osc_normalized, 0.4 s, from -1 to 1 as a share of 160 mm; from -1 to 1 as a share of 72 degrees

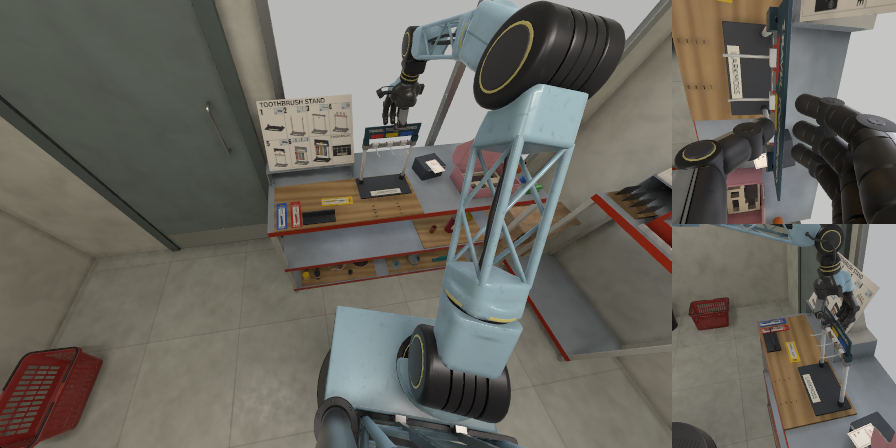R 886 96 339, 18 5 -98, 94 28 19, 18, tips 0 -22 176, 30 20 178, 0 19 177, -30 20 178. Base. Camera 12 213 844, 57 8 -82, 14 -99 0

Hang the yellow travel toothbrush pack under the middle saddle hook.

[-0.226, 0.100, 0.193, -0.011, 0.033, 0.007, 0.56, 0.000, -0.050, 0.000, 0.000, 0.040, 0.001, 0.000, 0.045, 0.000, 0.000, 0.043, 0.000, 0.000, 0.000, 0.000]
